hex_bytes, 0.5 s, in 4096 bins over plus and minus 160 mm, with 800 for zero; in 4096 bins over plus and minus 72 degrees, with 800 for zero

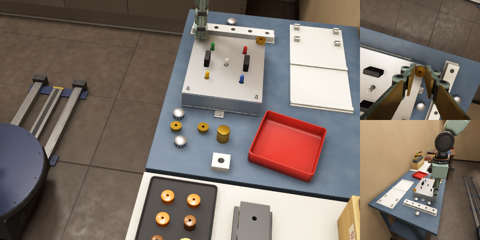R 66 701 985, 0 100 0, 2 0 100, 25. Camera 782, 1 74 67, 100 -1 0

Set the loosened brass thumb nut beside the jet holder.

8017FB7F17FD80031FEB6
